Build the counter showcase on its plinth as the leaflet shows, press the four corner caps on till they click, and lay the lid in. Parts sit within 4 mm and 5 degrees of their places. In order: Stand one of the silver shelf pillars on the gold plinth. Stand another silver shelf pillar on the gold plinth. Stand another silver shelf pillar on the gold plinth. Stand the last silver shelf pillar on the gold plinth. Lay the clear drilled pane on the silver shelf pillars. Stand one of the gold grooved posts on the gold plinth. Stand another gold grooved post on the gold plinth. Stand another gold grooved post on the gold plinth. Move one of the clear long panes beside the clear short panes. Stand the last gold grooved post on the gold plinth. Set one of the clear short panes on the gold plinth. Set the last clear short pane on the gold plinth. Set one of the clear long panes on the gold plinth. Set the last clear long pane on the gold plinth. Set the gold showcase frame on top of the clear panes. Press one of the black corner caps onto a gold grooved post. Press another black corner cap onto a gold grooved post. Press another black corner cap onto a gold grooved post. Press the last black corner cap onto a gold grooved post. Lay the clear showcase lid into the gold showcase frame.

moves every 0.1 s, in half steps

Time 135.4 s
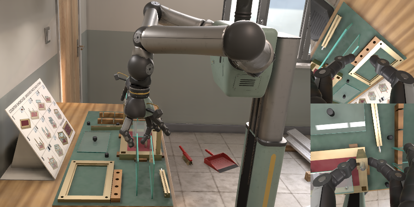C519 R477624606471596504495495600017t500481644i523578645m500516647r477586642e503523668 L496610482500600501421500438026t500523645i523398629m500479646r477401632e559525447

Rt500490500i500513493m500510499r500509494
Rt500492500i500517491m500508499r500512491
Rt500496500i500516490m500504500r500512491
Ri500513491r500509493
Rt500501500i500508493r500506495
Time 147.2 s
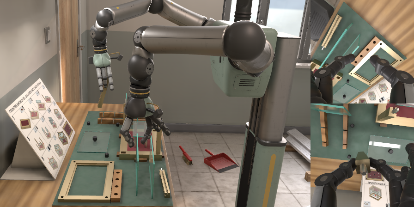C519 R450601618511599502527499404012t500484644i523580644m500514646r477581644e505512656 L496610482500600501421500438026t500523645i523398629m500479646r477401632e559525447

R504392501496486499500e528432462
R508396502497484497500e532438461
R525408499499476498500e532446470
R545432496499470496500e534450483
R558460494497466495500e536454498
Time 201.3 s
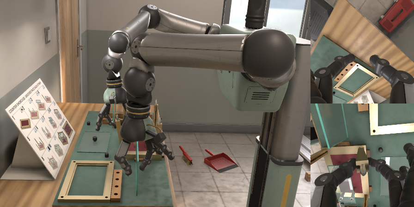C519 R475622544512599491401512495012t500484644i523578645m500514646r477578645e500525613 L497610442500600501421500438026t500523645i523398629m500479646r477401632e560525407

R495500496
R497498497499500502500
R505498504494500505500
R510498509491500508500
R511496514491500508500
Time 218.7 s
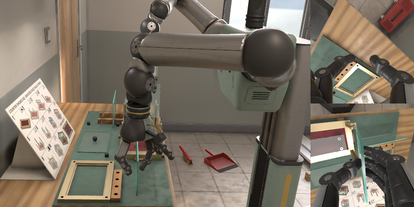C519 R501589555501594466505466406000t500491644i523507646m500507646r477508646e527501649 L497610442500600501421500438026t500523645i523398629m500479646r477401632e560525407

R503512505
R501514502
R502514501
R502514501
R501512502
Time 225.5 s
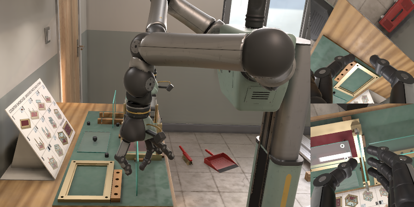C519 R501612550499599489495489401017t500482645i523517646m500516647r477516647e512502623 L497610442500600501421500438026t500523645i523398629m500479646r477401632e560525407

R485458560502534499500m500499500
R477482585503536497500i500499500
R475494601503536497500e529508573
R476500605502536499500e535510575
R476498603502536499500e532526578
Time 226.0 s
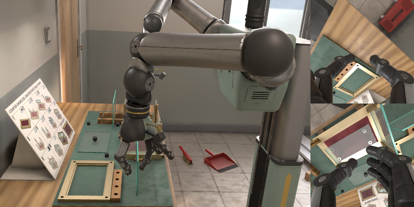C519 R495606573498600492462492408016t500482645i523516646m500516647r477516647e521502642 L497610442500600500421500438026t500523645i523398629m500479646r477401632e560525407

R477498602502534499500e530540577
R474500605502534499500e534534570
R474500605502536499500e536524556
R474498603504536499500e536520548
R474500603504536499500e535520544
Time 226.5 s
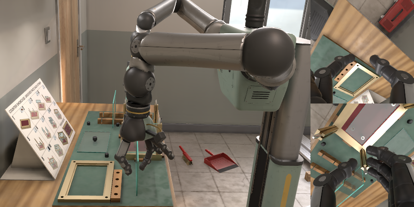C519 R487606601497600495434494425016t500482645i523516646m500515647r477516647e531510662 L497610442500600500421500438026t500523645i523398629m500479646r477401632e560525407

R475500601502534499500e533522539
R475498601502534499500e528518531
R475498601504534499500
R475498601504534499500
R475500601502536499500
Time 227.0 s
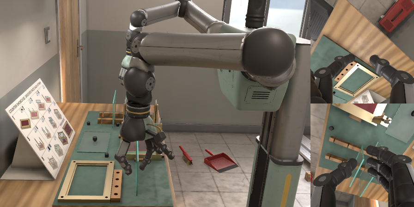C519 R479606629498600497413497451016t500482645i523516646m500515647r477516647e540516671 L497610442500600500421500438026t500523645i523398629m500479646r477401632e560525407

R474504597502536499500e508510509
R479512588504536499500
R484522564504534499500
R490532541502530499500
R496536522502524499500
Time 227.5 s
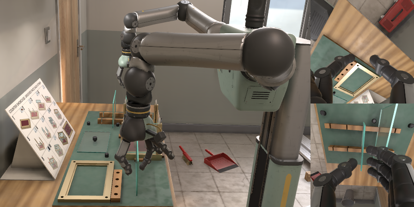C519 R473611650499600499402499482016t500482645i523516646m500515647r477516647e541521674 L497610442500600500421500438026t500523645i523398629m500479646r477401632e560525407

R499536510502520499500
R501526502502514501500e489520501
R502518499500510500500e493520502
R504510499
hold
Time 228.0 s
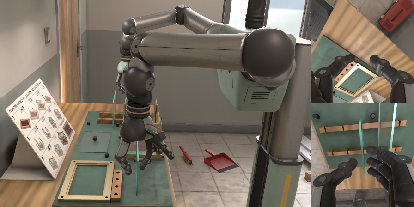C519 R473618651500600500400500494016t500482645i523516646m500515647r477516647e539525674 L497610442500600500421500438026t500523645i523398629m500479646r477401632e560525407

hold
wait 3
R501498498
R501498496
hold
hold
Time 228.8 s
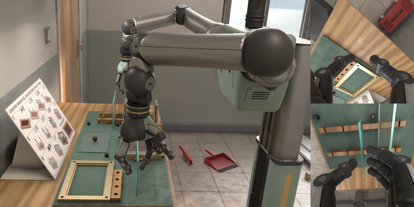C519 R473618651500600500400500494016t500482645i523516646m500515647r477516647e539525674 L497610442500600500421500438026t500523645i523398629m500479646r477401632e560525407

hold
R504518501
R502538501
R502548501e489534503
R502546501
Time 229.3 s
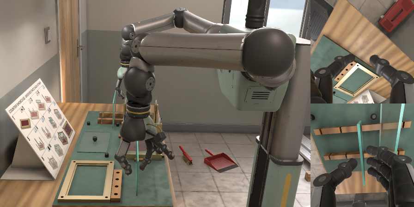C519 R473627651501600500400501494016t500482645i523516646m500515647r477516647e538529675 L497610442500600500421500438026t500523645i523398629m500479646r477401632e560525407

R504540501
R502526499
R502512499
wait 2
Rt500501500i500499500m500498500r500498500
Rt500504500i500495500m500495500r500495500
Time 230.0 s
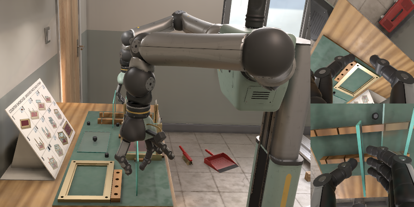C519 R473632651500600500400500494016t500482645i523516646m500515647r477516647e537532675 L497610442500600500421500438026t500523645i523398629m500479646r477401632e560525407

Rm500495500
Rt500504500i500495500m500495500r500495500
Rt500504500i500495500m500494500r500495500
Rt500504500i500495500m500494500r500495500
Rt500504501i500495500m500495500r500495500
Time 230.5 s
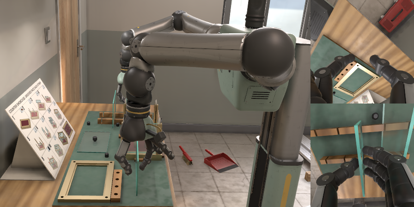C519 R473632651500600500400500494003t500487645i523509647m500508647r477509647e537532675 L497610442500600500421500438026t500523645i523398629m500479646r477401632e560525407

Rt500502501i500495500m500499500r500495500
Rt500507496i500497498m500495497r500497498
Rt500516491i500493496m500491495r500493496
Rt500522487i500490494m500488494r500490494
hold
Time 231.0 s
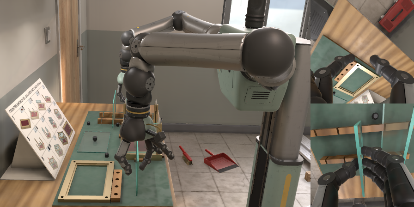C519 R473632651500600500400500494000t500490644i523506646m500506646r477506646e537532675 L497610442500600500421500438026t500523645i523398629m500479646r477401632e560525407

Ri500490495m500488494r500490495
Rt500520489
Rm500488495
R502494499
R502470499
R502440499
R502414499499494502500
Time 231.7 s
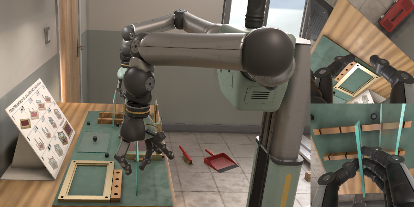C519 R473623651500600500400500493000t500490644i523506646m500506646r477506646e538530675 L497610442500600500421500438026t500523645i523398629m500479646r477401632e560525407

R502398501499488502500
R502392501501484502500
R502390499501480504500e515448492
R506394495499474504500e519428485
R509402492499472504500e520428481
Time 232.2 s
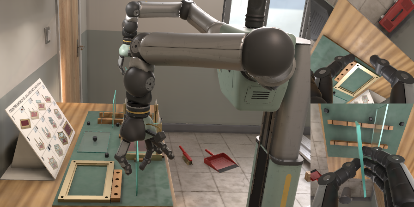C519 R473595650496600499404495474000t500490644i523506646m500506646r477506646e545519675 L497610442500600500421500438026t500523645i523398629m500479646r477401632e560525407

R513428483496468505500e520452489
R518456474494464505500e517478499
R520482468495464503500
R521494464495464503500
R521498464494464505500
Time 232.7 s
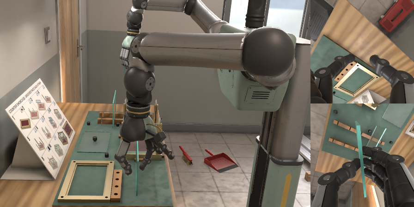C519 R477587642493599493418490444000t500490644i523506646m500506646r477506646e550513675 L497610442500600500421500438026t500523645i523398629m500479646r477401632e560525407

R521498464493462504500
R521498464493462504500
R521498462493464504500
R521498462493464504500e508500502
R521500464493464504500
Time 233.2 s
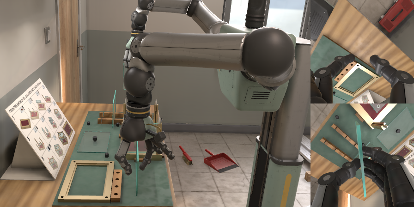C519 R483587632493598484443483420000t500490644i523506646m500506646r477506646e553515678 L497610442500600500421500438026t500523645i523398629m500479646r477401632e560525407

R523498465493462504500
R521498464494462505500
R521498464494464505500
R521498464493464504500
R521498464493464504500
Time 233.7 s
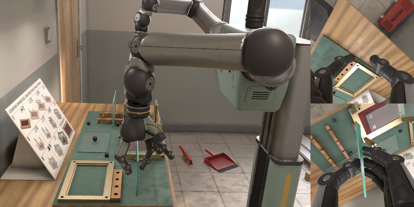C519 R488587622496597476475476406000t500490644i523506646m500506646r477506646e554517679 L497610442500600500421500438026t500523645i523398629m500479646r477401632e560525407

R521498464493464502500
R520500468495468503500m500487494r500490496
R517498472495472503500
R512498479495478503500
R511498484495482503500
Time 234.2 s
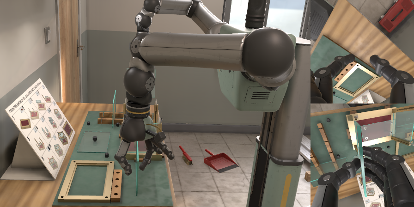C519 R492587614500596472501472404000t500490644i523506646m500506646r477506646e553517678 L497610442500600500421500438026t500523645i523398629m500479646r477401632e560525407

R509498490498488501500
R506498493498494499500
R504498495498496499500
R502498499
hold
hold
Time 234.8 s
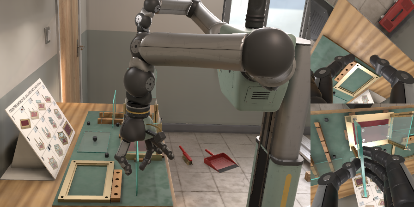C519 R493587613502595470506470405000t500490644i523506646m500506646r477506646e553517678 L497610442500600500421500438026t500523645i523398629m500479646r477401632e560525407

hold
R504506501493502502500
R504512499489502503500
R504514501
R502512501498500501500
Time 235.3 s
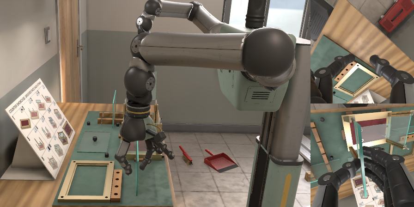C519 R493589613500594466505466406000t500490644i523506646m500506646r477506646e555521680 L497609442500600500421500438026t500523645i523398629m500479646r477401632e560525407

R502512499
R502512499
R502512499
R504512501
R504512501
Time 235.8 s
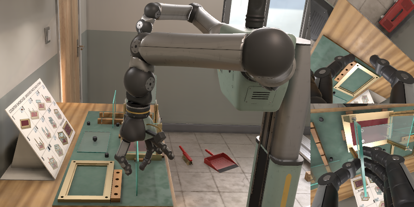C519 R493593613500594465505465406000t500490644i523506646m500506646r477506646e554523681 L497610442500600500421500438026t500523645i523398629m500479646r477401632e560525407

R502508501e492510500
R502506501e493514502
R502504501e494510500
hold
hold
hold
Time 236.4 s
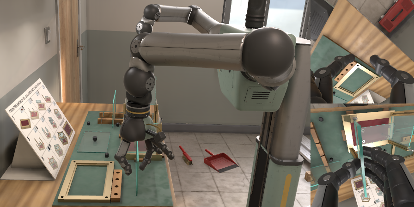C519 R493595613500594465505465406000t500490644i523506646m500506646r477506646e554525681 L497610442500600500421500438026t500523645i523398629m500479646r477401632e560525407

R503498497515500500500
R503498497531500501500
R502498494537500502500
R502498492535500502500
R503498497522500502500
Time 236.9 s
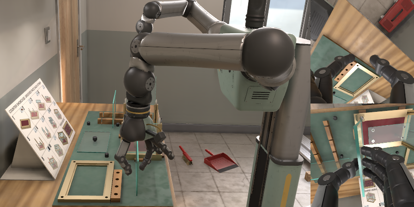C519 R493595612499599489506489401000t500490644i523506646m500506646r477506646e544515673 L497610442500600500421500438026t500523645i523398629m500479646r477401632e560525407

hold
hold
R503498505500500500500
R502498501502500499500
R501498496
